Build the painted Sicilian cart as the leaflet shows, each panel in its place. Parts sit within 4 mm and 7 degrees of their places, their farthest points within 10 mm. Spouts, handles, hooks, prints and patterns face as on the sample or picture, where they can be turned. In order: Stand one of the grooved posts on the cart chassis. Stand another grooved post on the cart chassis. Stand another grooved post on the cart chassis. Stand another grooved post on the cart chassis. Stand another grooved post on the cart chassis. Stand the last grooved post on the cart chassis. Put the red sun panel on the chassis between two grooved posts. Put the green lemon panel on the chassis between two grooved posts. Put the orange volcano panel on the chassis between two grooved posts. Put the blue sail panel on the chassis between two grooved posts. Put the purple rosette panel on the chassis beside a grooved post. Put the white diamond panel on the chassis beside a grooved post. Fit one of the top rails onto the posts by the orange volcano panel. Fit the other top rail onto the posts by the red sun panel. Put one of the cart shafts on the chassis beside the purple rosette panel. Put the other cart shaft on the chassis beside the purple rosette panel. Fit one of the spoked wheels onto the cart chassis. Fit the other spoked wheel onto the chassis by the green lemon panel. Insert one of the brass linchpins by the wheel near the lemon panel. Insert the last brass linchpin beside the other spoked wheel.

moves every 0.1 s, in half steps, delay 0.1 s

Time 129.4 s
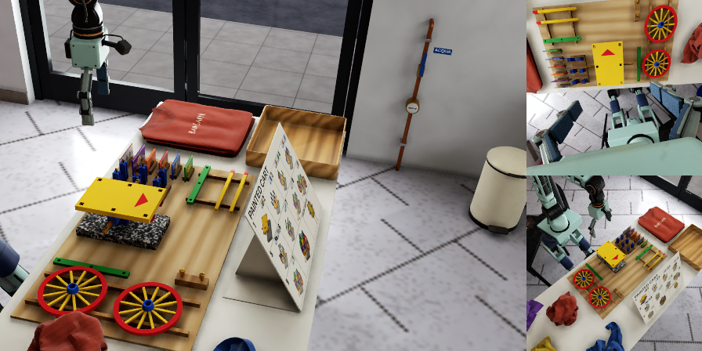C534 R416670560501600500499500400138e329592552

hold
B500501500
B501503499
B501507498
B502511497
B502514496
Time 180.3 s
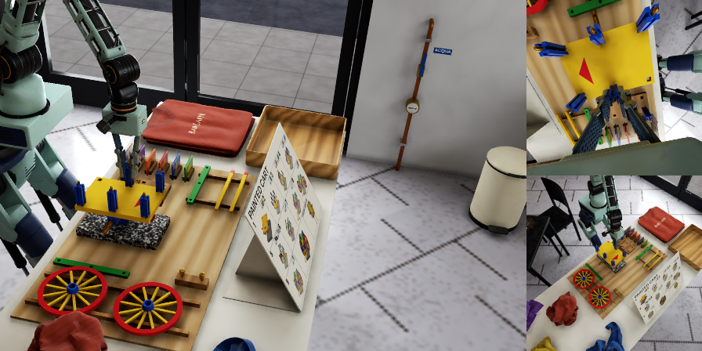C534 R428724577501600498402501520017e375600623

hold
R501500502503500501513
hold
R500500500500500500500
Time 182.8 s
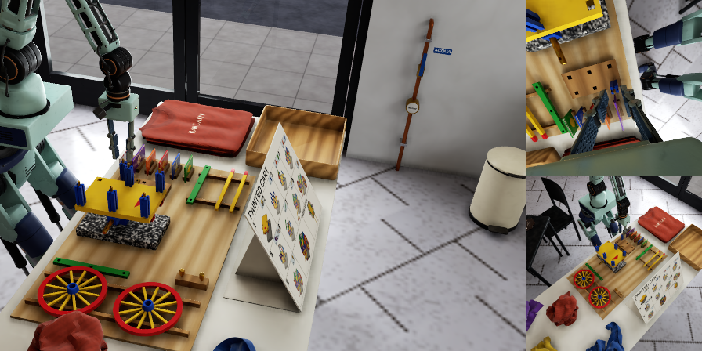C534 R416736617500600500402500520030e368596635

R500504500
R500510500
R500522500
R500530500
R498532501
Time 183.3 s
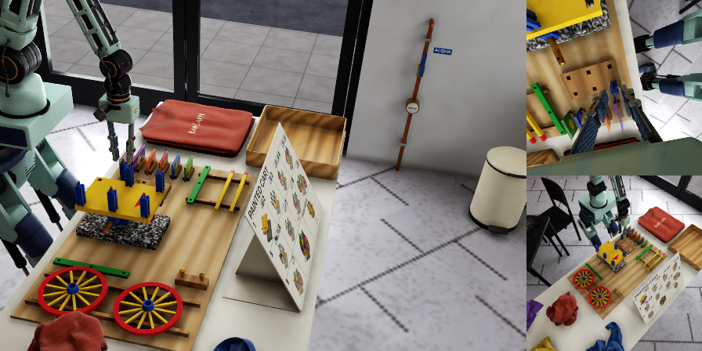C534 R416739617500600500402500520030e370597635

R498530501
R500522500
R500514500500500500470
R500506500
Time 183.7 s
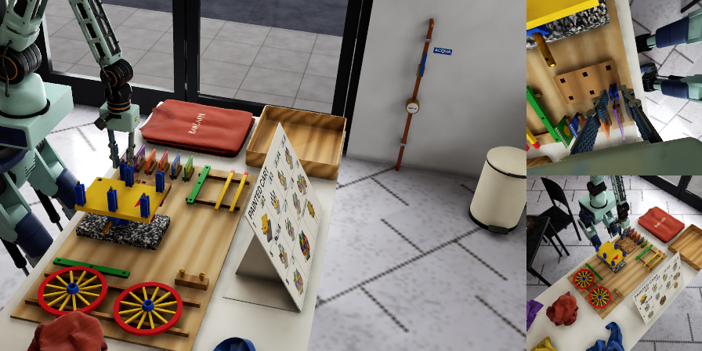C534 R416745617500600500402500520030e376599633

hold
hold
hold
hold
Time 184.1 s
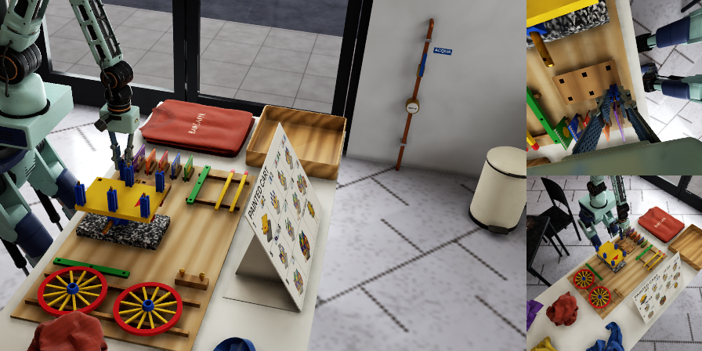C534 R416746617500600500402500520017e377599633

hold
R500494500
R499484498
R498466488
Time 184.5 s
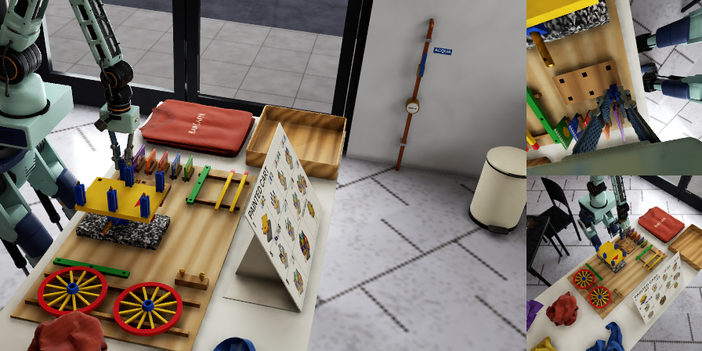C534 R416745617500600500402500520017e376599633

R495448474
R489432455
R485422439
R482424424
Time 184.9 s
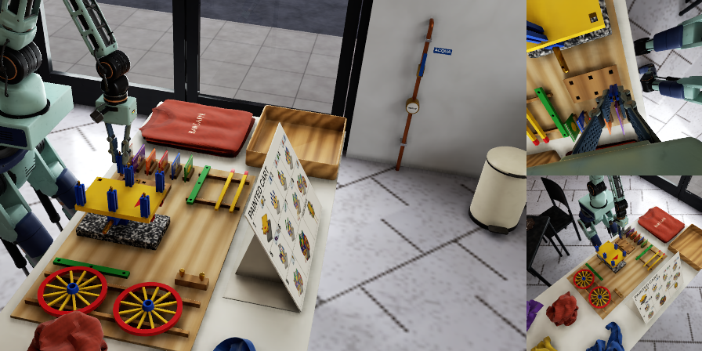C534 R414735611500600500402500520017e366595634

R481432414
R479444408
R480460412498498501500
R483478427
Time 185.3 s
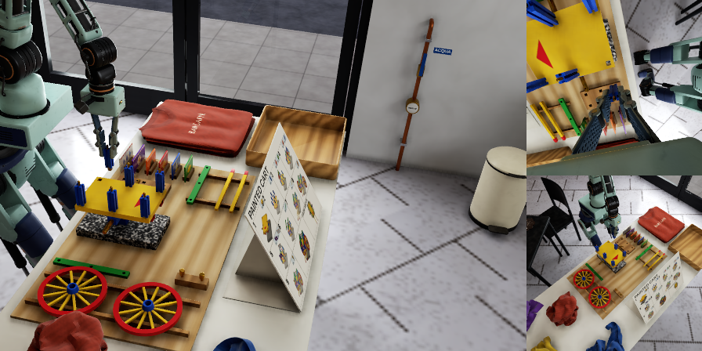C534 R410719591501600500402501520017e356593632

R488492447
R495500472
R498504488
R499504498500500500500
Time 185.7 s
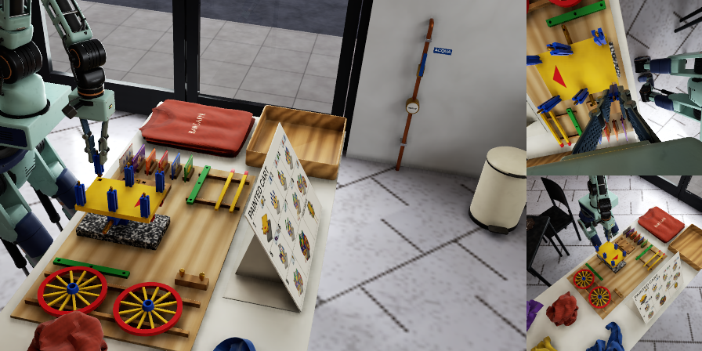C534 R407717582500600499402500519017e358594630

hold
hold
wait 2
R500502500
R501504502498500501500
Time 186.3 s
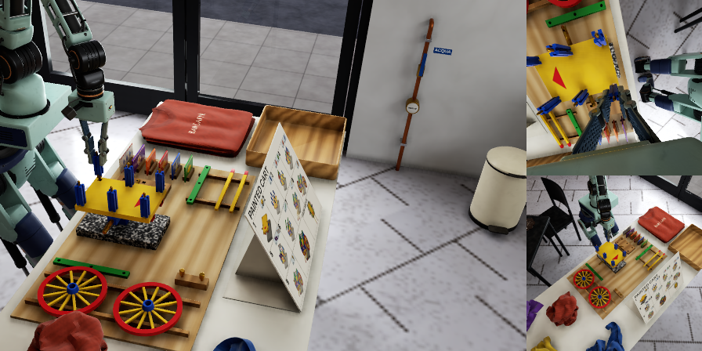C534 R407717581500600500402500519017e358594630

R501508502
R501510502498500501500
R500514500
R500516500
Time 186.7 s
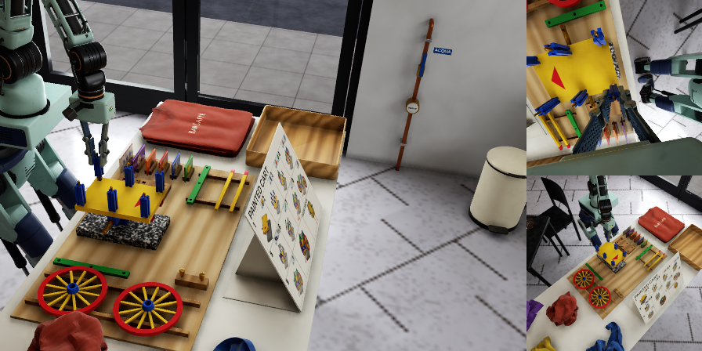C534 R407719582500600498402500519017e359594630

R500518500
R500522500
R501526502
R501530502
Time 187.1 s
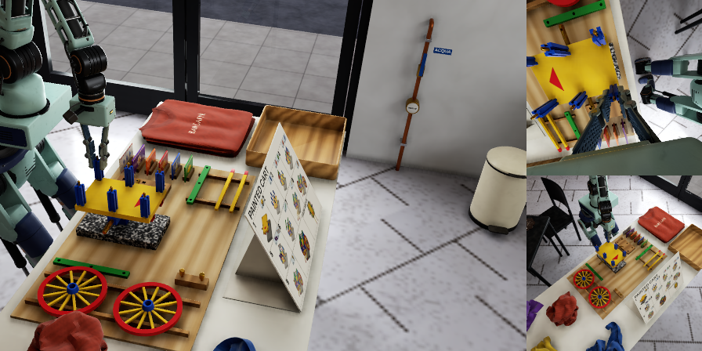C534 R407721581500600498402500519017e360594629

R501528502
R501526502
hold
hold
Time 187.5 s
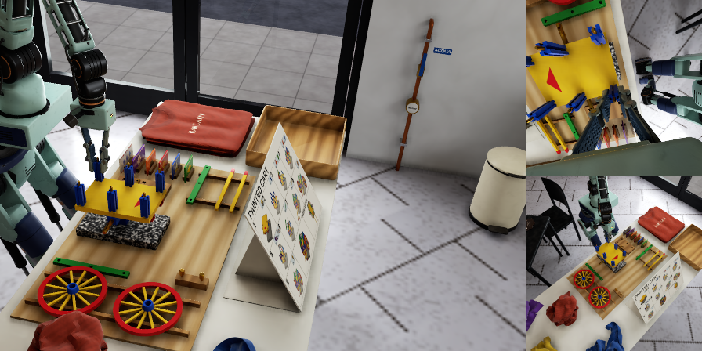C534 R407724582500600498402500519017e362595628

hold
R501512502
R501508502
R501506502
R501502502
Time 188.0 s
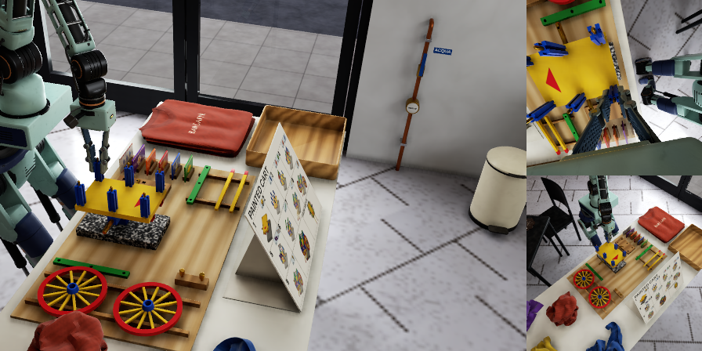C534 R407724582500600498402500519017e362595628

hold
R501502502500502500513
hold
R500500500
hold
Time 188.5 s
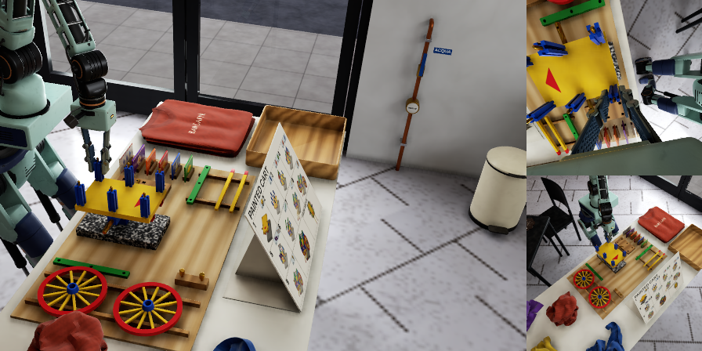C534 R408724582500600498402500520029e362595628

hold
R501494502
R501488508
R506486523
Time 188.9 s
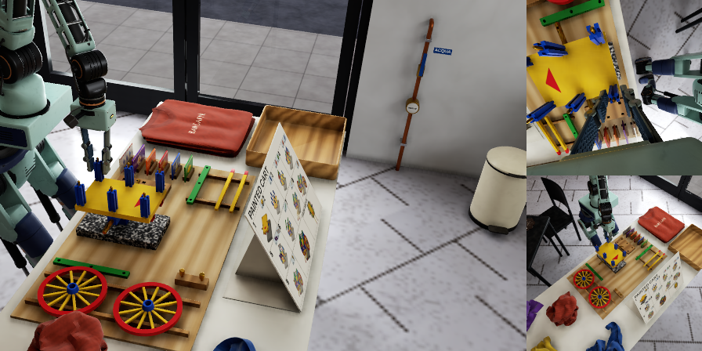C534 R408724582500600498402500520030e361595629

R511492543500498500492
R518504570
R524516589502500499500
R528524598
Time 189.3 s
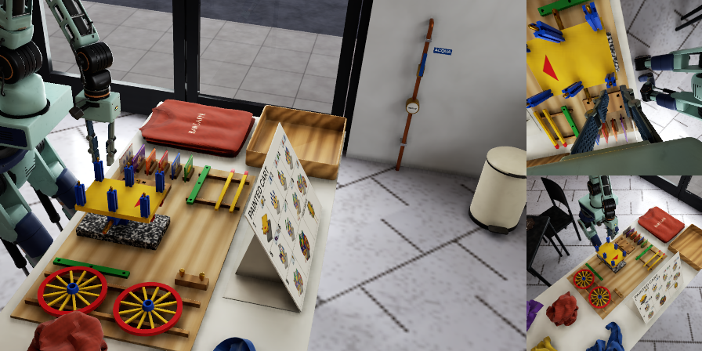C534 R410722591500600498402501519024e358594632

R532528599
R543530593
R556530588
R569530578
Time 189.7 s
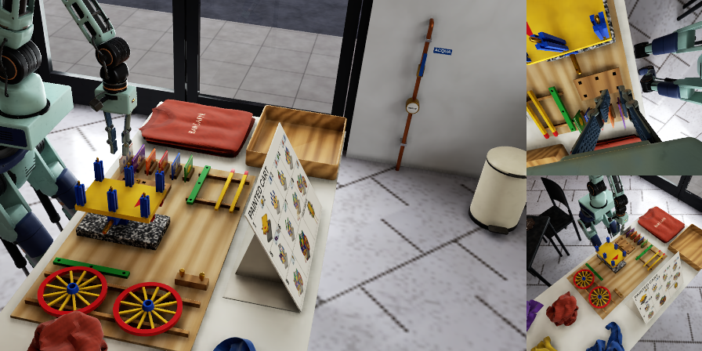C534 R417728612500600498402500519022e362594636

R579530570504500499500
R580532561
R574534555
R557536544e556528504
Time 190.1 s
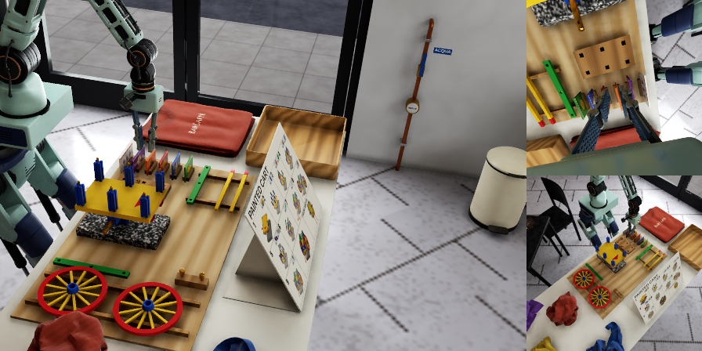C534 R435735629500600499402500519022e380601640

R540534529
R521524512
R508514504
R500506500
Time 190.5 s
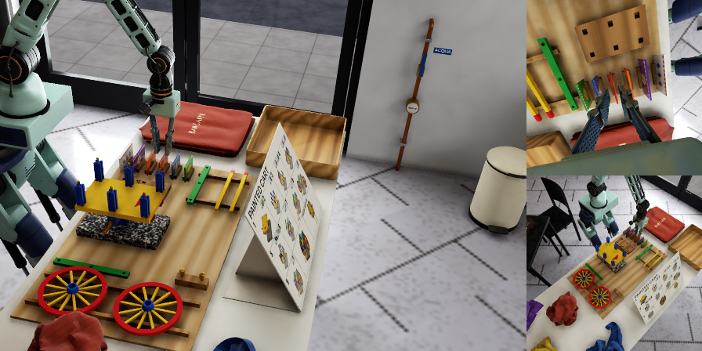C534 R442741635500600500402500519022e387604640

hold
hold
hold
hold
